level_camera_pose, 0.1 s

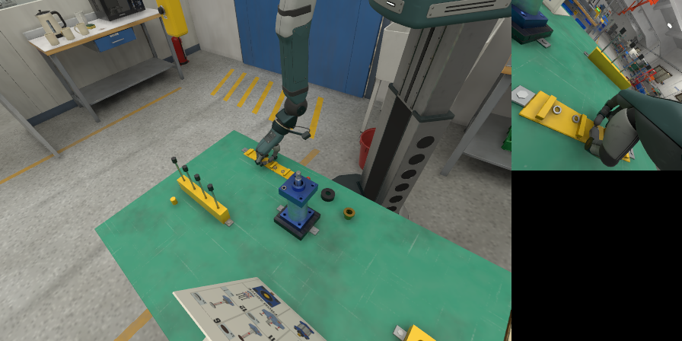R -29 641 642, -11 99 5, -87 -7 -50, 2, tips 18 34 106, 19 57 109, 7 45 64. Base. Camera 645, -8 72 69, 99 11 0
R493660411489599505413493450002t500500500i500500500m500500500 B500500500

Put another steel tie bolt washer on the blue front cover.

R493658411489599505414493450000t500503498i500497498
